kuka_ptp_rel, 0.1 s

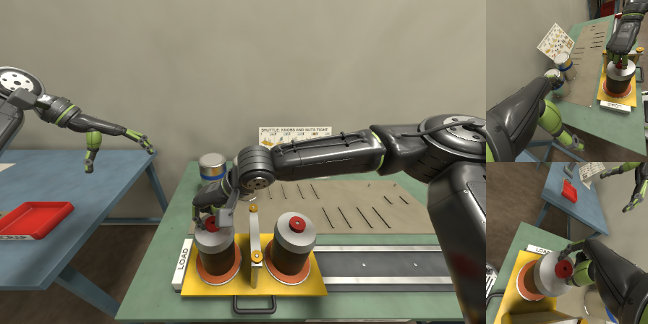R joints 111 20 -101 114 89 -45 27, 373 82 251, 2 0 -100, 33 94 0, 11, tips -3 28 125, 34 64 125, 6 45 69, -10 41 62, -21 40 55. L joints 85 59 -48 76 108 -100 -20, 480 333 370, -19 -15 -97, -64 77 1, 96, tips 15 24 116, 21 -118 116, 4 -119 118, -13 -119 114, -28 -116 94. Torso joints 400. Base. Head 0 34. Camera 111 2 621, 82 0 -57, 0 -100 0

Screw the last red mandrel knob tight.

R: GRIP(0.0)
